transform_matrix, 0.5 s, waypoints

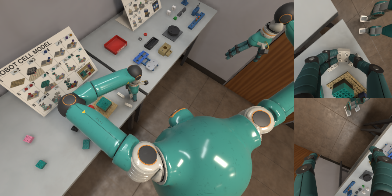R 334 -384 344, 1 0 -100, 40 92 0, 126, tips 0 -75 146, 12 74 147, -12 74 147. L 412 151 57, 0 0 -100, -100 7 0, 25, tips 0 22 144, 12 -20 146, -12 -20 146. Base. Camera 26 295 875, 38 -24 -89, -32 -94 12
right matrix: -0.915 0.402 0.009 0.334 0.402 0.915 0.000 -0.384 -0.008 0.004 -1.000 0.344; gripper: 0.126; thumb: 0.000 -0.075 0.146; index: 0.012 0.074 0.147; middle: -0.012 0.074 0.147
left matrix: -0.066 -0.998 0.004 0.412 -0.998 0.066 0.002 0.151 -0.002 -0.004 -1.000 0.057; gripper: 0.025; thumb: 0.000 0.022 0.144; index: 0.012 -0.020 0.146; middle: -0.012 -0.020 0.146
base: 0.000 0.000 0.000

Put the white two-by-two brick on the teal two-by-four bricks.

right matrix: -0.919 0.395 0.004 0.334 0.395 0.919 0.000 -0.383 -0.004 0.001 -1.000 0.344
left matrix: 0.442 -0.897 0.003 0.409 -0.897 -0.442 0.001 0.283 0.000 -0.003 -1.000 0.099; gripper: 0.010; thumb: 0.000 -0.009 0.130; index: 0.012 0.005 0.136; middle: -0.012 0.005 0.136
